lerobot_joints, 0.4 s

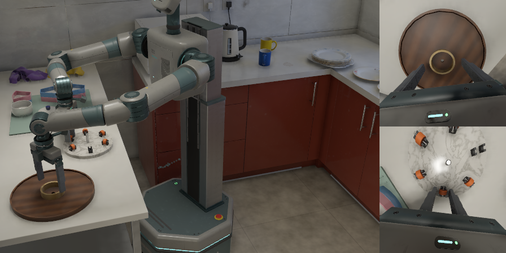R joints 77 31 -83 106 -101 94 -57, 573 -116 39, 0 -1 -100, 75 66 0, 40. L joints 88 19 -94 49 -88 85 -135, 798 210 62, 0 0 -100, -26 97 0, 120. Torso joints 675. Base. Camera 1265 1701 1104, -53 -70 -48, -79 61 0
{"right_j1.pos": 76.7, "right_j2.pos": 30.6, "right_j3.pos": -82.6, "right_j4.pos": 106.3, "right_j5.pos": -101.4, "right_j6.pos": 93.8, "right_j7.pos": -56.6, "right_grip.pos": 31, "left_j1.pos": 88.0, "left_j2.pos": 19.2, "left_j3.pos": -94.2, "left_j4.pos": 49.1, "left_j5.pos": -88.3, "left_j6.pos": 84.8, "left_j7.pos": -135.1, "left_grip.pos": 94, "t1.pos": 674.5, "forward.pos": 0.0, "left.pos": 0.0, "turn_left.pos": 0.0}

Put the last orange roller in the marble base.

{"right_j1.pos": 79.8, "right_j2.pos": 35.6, "right_j3.pos": -79.9, "right_j4.pos": 109.1, "right_j5.pos": -97.1, "right_j6.pos": 96.6, "right_j7.pos": -55.1, "right_grip.pos": 34, "left_j1.pos": 88.0, "left_j2.pos": 19.2, "left_j3.pos": -94.2, "left_j4.pos": 49.2, "left_j5.pos": -88.4, "left_j6.pos": 84.8, "left_j7.pos": -135.0, "left_grip.pos": 94, "t1.pos": 674.5, "forward.pos": 0.0, "left.pos": 0.0, "turn_left.pos": 0.0}
